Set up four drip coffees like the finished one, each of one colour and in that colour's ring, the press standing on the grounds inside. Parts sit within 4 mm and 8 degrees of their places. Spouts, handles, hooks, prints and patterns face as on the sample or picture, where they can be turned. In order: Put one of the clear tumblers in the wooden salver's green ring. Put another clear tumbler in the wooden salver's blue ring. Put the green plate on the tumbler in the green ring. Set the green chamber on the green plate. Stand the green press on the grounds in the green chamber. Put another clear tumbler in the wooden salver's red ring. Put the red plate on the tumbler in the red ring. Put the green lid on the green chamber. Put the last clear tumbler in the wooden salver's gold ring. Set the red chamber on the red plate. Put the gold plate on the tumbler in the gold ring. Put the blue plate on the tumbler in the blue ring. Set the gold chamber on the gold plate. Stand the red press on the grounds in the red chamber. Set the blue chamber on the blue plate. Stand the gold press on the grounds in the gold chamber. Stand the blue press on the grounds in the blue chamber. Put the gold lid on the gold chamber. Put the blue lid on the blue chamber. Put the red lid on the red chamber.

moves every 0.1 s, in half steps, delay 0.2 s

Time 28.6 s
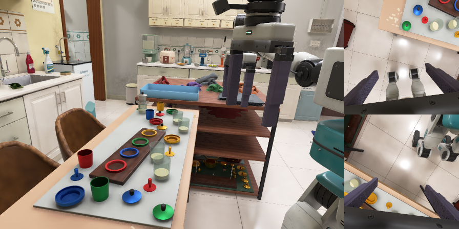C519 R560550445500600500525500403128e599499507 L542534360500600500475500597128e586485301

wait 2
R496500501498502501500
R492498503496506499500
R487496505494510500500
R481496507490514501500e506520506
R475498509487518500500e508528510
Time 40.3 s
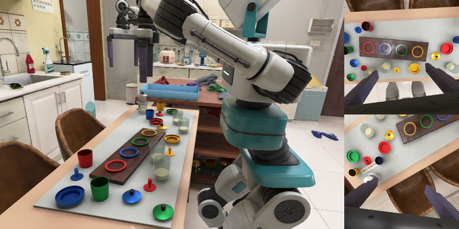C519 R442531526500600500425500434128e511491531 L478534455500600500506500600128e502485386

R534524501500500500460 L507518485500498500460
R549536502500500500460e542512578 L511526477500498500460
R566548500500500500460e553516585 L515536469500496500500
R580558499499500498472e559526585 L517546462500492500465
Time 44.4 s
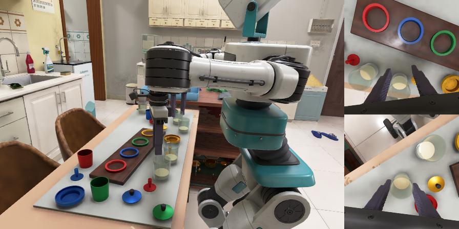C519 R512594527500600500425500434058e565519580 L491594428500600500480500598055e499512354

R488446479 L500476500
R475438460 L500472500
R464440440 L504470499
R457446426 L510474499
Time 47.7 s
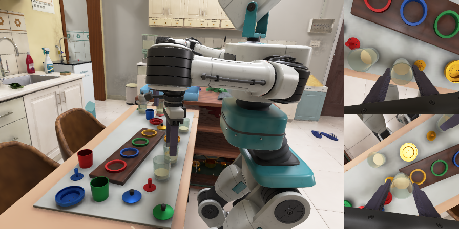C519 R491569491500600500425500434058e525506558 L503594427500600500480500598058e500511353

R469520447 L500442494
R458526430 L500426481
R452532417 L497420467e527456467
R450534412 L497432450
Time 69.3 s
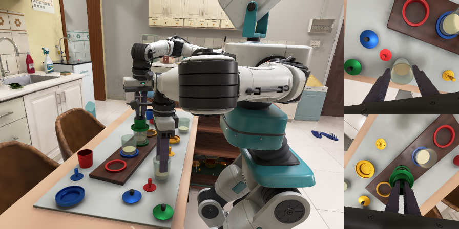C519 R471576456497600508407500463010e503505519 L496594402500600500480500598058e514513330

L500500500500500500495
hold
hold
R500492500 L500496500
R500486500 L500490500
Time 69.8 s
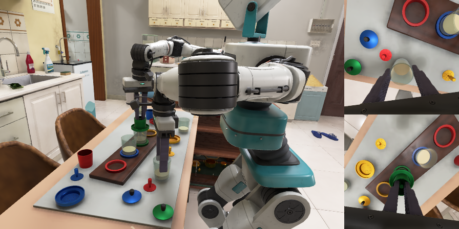C519 R471577456497600509407500463014e503505519 L496594402500600500480500598058e514513330

R500480500498500501500 L496478501
R501478502 L491472503e499478504
R503476514497500499500 L476468504e495478510
R505478528 L462468507
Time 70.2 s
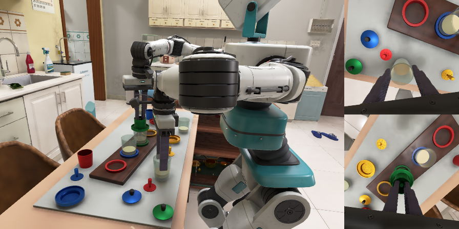C519 R471573456497600508407500463014e504504520 L495591402500600500480500598058e514511330

R510486552495500498500 L448472510
R512500572492500496540 L436476512
R514512588490500495540 L429480514
R517520596490500495540 L426486513
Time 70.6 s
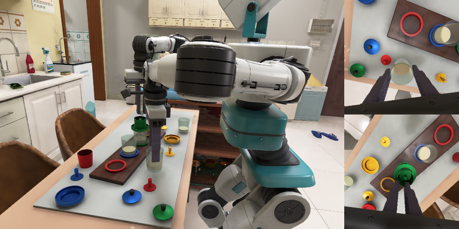C519 R473570464498600505407500463014e508504531 L486585403500600500480500598058e511509334

R517524598487500494540e555520595 L426490513
R519528597487500494540 L426492513
R520530599487500494536 L433496513
R519530597487500494500 L442502510
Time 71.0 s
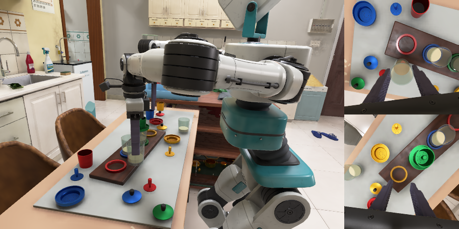C519 R476574485501600496407499463054e519509553 L470582406501600500480500598058e506508342

R517532596485500493500 L454508508
R516538594487500494500 L466512506
R517546591490500495500 L482514504
R516552583490500495500 L494510502
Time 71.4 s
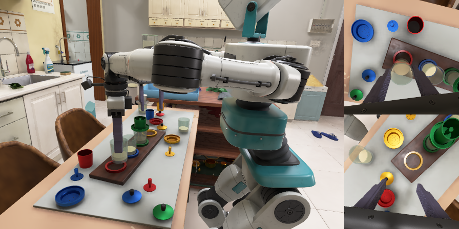C519 R480581506506599484407500463090e535516567 L459583408500600500480500598058e502510348

R512554564492500494500 L498504501
R508554542494500496500
R503542522 L499500498
R501528510498500501500e505504502
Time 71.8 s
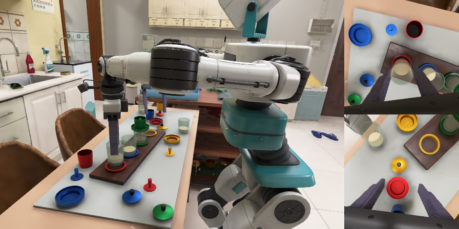C519 R483593522510597477407500463090e543521572 L457585409500600500480500598058e502511349

Re503498501
R500504500
hold
hold
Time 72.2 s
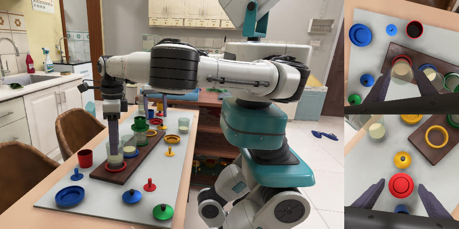C519 R483598524510596476407500463090e544521573 L457585409500600500480500598058e502511349

R500512500 L500506500
R500524500 L499514503
R500528500 L499520503
R500524500500500500480 L500520500
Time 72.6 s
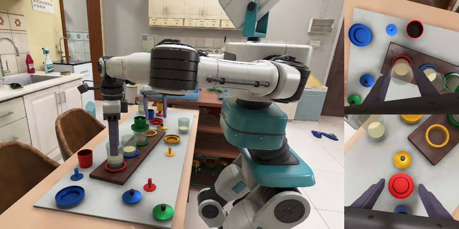C519 R483600524510597476407500463090e543522572 L457587409500600500480500598058e501511349

R500514500 L500516500
R500506500 L500512500500500500512
hold
hold
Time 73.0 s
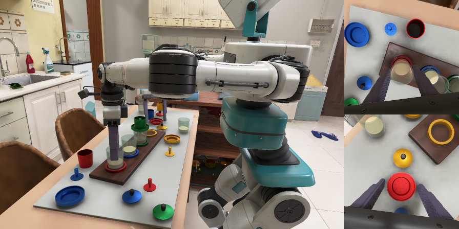C519 R483604524510597476407500463075e543523572 L457590409500600500480500598058e501513349

hold
R500500500500500500494
hold
hold
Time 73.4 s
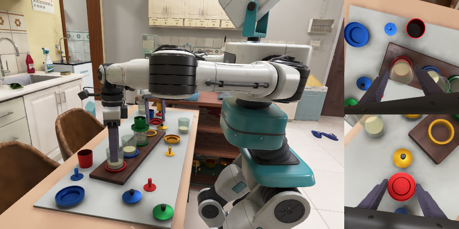C519 R483604524510597476407500463075e543523572 L457591409500600500480500598070e501513349

L500500500
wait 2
R500492500500502500500 L500494500
R500478500 L500488500
R500456500500504500500 L500478500
R499436498500508500500 L502470499
R499420490500510500500 L501466497
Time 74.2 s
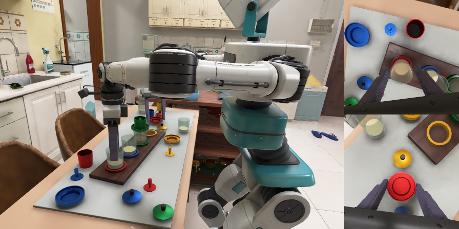C519 R483599524509597476406500465075e544522573 L457588409500600500480500598070e501512349

R497414480500512500500 L503466497500500500463e504478499
R492418465499514498500e484468491 L509468490
R488426447499516498500 L515472482
R483440428500516500500 L524482471
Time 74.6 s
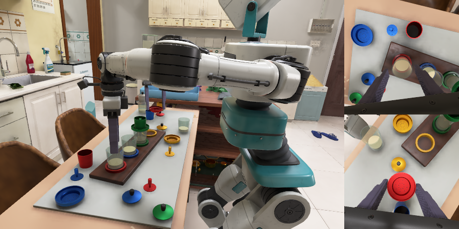C519 R482581520507597475404500473075e544517573 L458581408500600500480500598070e503508348

R480454414500518500500 L536490462
R477466404500520500500 L545498453
R475476399500522500500 L550504444
R476482396498522501500 L553512439
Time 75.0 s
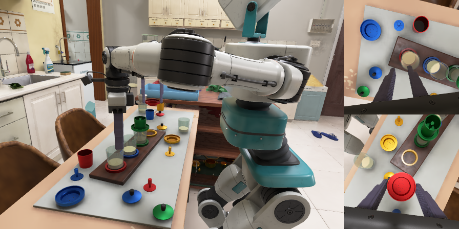C519 R478570502503597475401500487075e534512566 L465578400500600500480500598033e508507338

R476486396498522501500e446478449 L553516439
R474488397498522501500 L554520441
R474486397498524501500 L554522441
R476488396498524501500 L554522441
